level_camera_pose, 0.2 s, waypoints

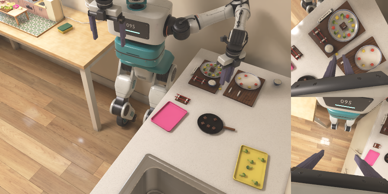R -164 713 1015, 0 100 0, 92 0 -40, 128. L 390 932 980, 0 100 0, 86 -1 50, 25. Base. Camera 991, 0 73 68, 100 0 0
R459678504500600500592500460128 L597733495500600500586499550025 B500500500

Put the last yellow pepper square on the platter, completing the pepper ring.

L596734495500600500579499562025
